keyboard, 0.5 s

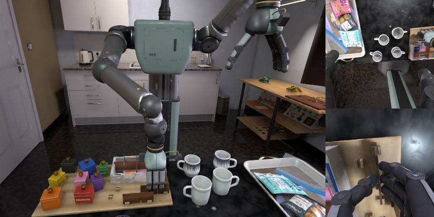R -18 514 550, 0 100 -8, 13 -8 -99, 1, tips 0 -12 146, 23 7 147, 0 7 147, -23 8 147. L 276 67 558, 0 100 0, -100 0 4, 126, tips 0 76 145, 23 -74 147, 0 -74 147, -23 -74 147. Base. Camera 1322, 1 35 94, 100 -2 0

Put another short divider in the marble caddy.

R> r9 x1 thumb 0 14 -7 index 0 -7 -3 middle 0 -4 -2 ring 0 -6 -3
